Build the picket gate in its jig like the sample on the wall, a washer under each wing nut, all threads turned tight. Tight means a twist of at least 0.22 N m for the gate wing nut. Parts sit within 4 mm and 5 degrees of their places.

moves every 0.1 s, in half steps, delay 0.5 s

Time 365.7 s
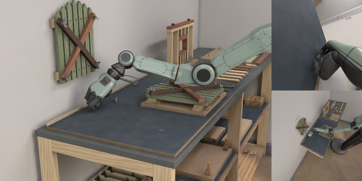C517 R449643643453585525452500412001t522541629i524570631m508553578r487550570e570604642

Rt500499500i500499500
Ri500501500
Rt500499500
Rt500499500i500502500
Rt500498500i500503500
Rt500495500i499507500m500500501r500500501
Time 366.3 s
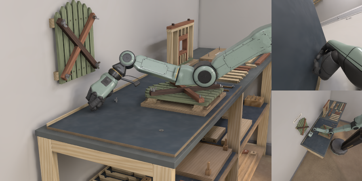C517 R450643642453585525452500412001t522541629i524570631m508553578r487550570e571606642

Rt500493501i498511501m500499505r500499505
Rt500493501i498511501m500500507r500499506
Ri499509501m500500507r500499507
Rt501496500m500500506r500499505
Rt501499500i500502501m500500505r500499504
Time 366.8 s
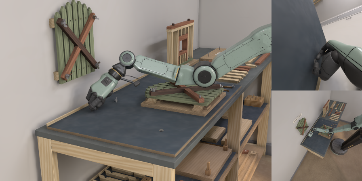C517 R450643642453585525452500412003t522540629i524571630m508553578r487550570e571606642

Rt501501499i500499500
Rt500505498i500496499m500500498r500500498
Rt500505499m500500496r500500496
hold
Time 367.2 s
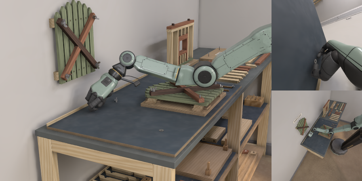C517 R450643642453585525452500412015t522533629i523581630m508553585r487549576e571606642

Rt500501500i500498500m500500496r500500496
Rm500500496r500500497
Ri500498500m500500496r500500497
R500494502500504500500t500501500m500500496r500501497
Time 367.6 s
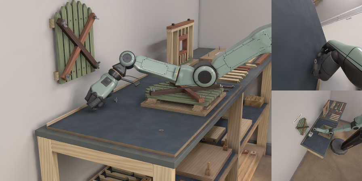C517 R450643642453585525452500412015t522534628i523582630m508553589r487548579e571606642

R500480502500508498500t500497501i500499501m500500507r500500507
R500472498497520495500r500499507
R497478497494538491500r500500507
R497490497493550489500m500500503
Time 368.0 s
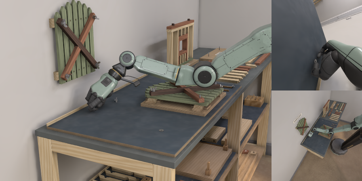C517 R450643642453585525452500412010t522537628i523580629m508553583r487548574e571606641

R495492497491554490500t500499500
R496492499490556492500
R498492500488556493500
R500494500488554495500
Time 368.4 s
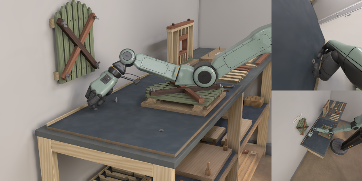C517 R451640642457586528445500416011t522535628i523579630m508552587r487548578e571606641

R500494500488554495500
R500496500486556495500
R500496502485556498500
R502498501485554500500
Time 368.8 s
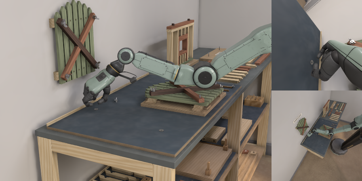C517 R451638642477591534417500444013t522534628i523579630m508552590r487549580e570605635

R503498503488554501500
R503496503488554503500
R503496503486556503500
R503496503487556505500
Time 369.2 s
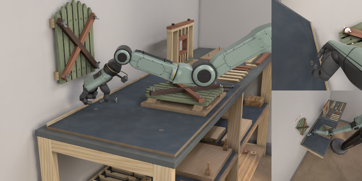C517 R451637642495595531401500483013t522534628i523579630m508552590r487549580e567601631

R505496503487554507500
R507498502488554509500
R507496502490554509500
R507496502492552508500
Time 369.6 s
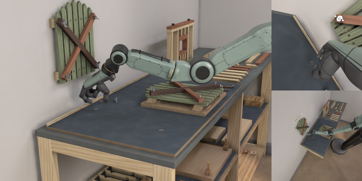C517 R452637643505598520403500525013t522534628i523579630m508552590r487549580e564597627

R509496504492546508500
R509496502496534507500
hold
hold
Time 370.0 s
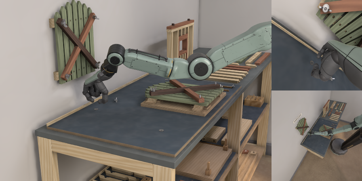C517 R453637643505600507422500562013t522534628i523579630m508552590r487549580e562593625

R500500500
hold
R498504500
R495512497
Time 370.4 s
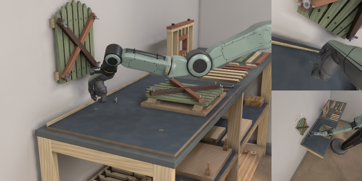C517 R455636643500600500447500585013t522534628i523579630m508552590r487549580e560589623

R491518496
R488522495
R491524496
R495524497
R498520499
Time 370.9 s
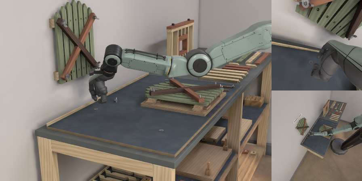C517 R455636643500600500448500585013t522534628i523579630m508552590r487549580e560589623

R500516500
R500512500
hold
hold
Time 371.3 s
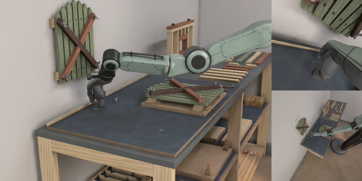C517 R453641642500600500448500585013t522534628i523579630m508552590r487549580e558585622

Rt500501500i500499500
Rt500505500i500496500
hold
Ri500496500
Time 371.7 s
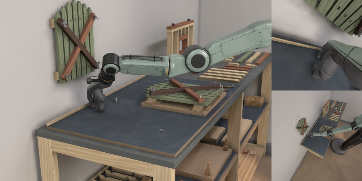C517 R452644642500600500448500585013t522534628i523579630m508552590r487549580e558584622

Ri500496501
Rt500501500i500496501
Rt500501500i500496500
Rt500502500i501495500
Rt500503500i501495500
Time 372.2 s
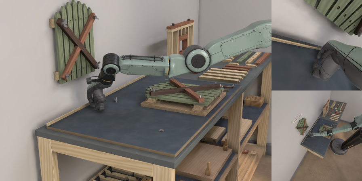C517 R452644642500600500448499585008t522537628i524576630m508552590r487549580e558584622

Rt500503500
Rt500500499i500499499
Rt500503498i500497498m500500498r500500498
Rt501506496i501494496m500499496r500500496
hold
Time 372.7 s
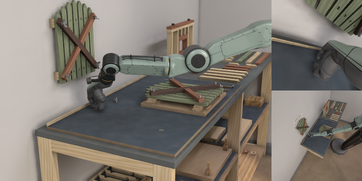C517 R452644642500600500448499585004t522539628i524573630m508552590r487549580e558584622

Rt501507497i501493497m500500496r500500496
Rm500500496r500500497
Rm500500496r500500497
Rm500500496r500500497
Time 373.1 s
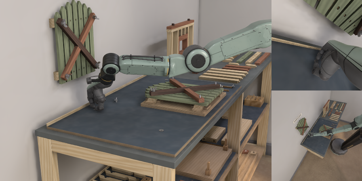C517 R452644642500600500448500585003t522540629i524571630m508552589r487549579e558584622

hold
R500502500m500500496r500501497
R500494500e500492500
R500482500m500501497r500501497e500480500
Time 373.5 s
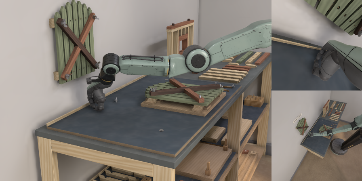C517 R452645642500600500448500585003t522540628i524571630m508552584r487549574e558584622

R500464500t501505498i501495498m500501498r500501498e500466500
R502452501t500503499i500497499m500502499r499501498e500460500
R502446501m500501500r499501500e500456502
R500448500m500500501e500456500
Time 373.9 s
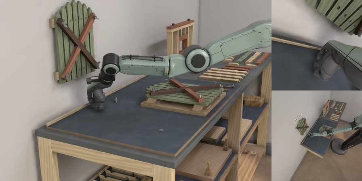C517 R452644642500600500448500585003t522540628i524571630m508552580r487549571e558584622

R498454500m500500502r500500502e498456500
R500460500e500458500
R500460500e500458500
R500458500e500458500
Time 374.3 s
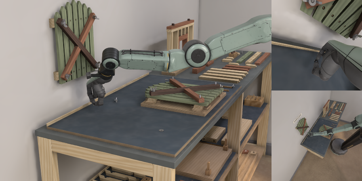C517 R453637642500600500448500585003t522540629i524571630m508553577r487550568e558578622

R500458500e500458500
R500460500e500458500
R500466500e500458500
R500478500e500464500
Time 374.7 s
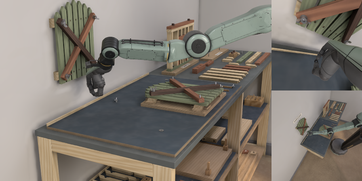C517 R452627642500600500448500585003t522540629i524571631m508554578r486551570e558568622

hold
hold
hold
hold
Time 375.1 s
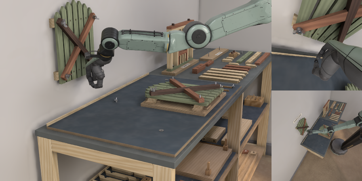C517 R452619642500600500448500585003t522540629i524571631m508554578r486551570e558559622

hold
R512498507
R522500515
R535504526t501504498i501496498
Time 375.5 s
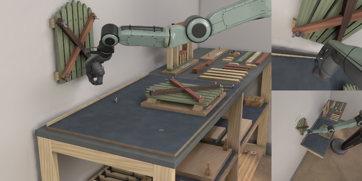C517 R453615642500600500448500585003t522540629i524571631m508554578r486551570e558555622

R546502534t501505498i501495498m500500499r500500499
R557504539t501506498
R562504542t501507497i501494497m500500498r500501498
R569506547i501493497
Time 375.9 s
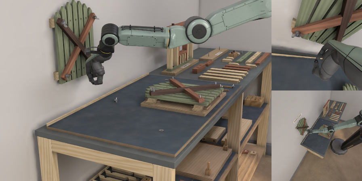C517 R453615642500600500448500585003t522540629i524571631m508554578r486551570e559557622

R578506555t501508496
R585506561m500500499
R596506569
R605508573
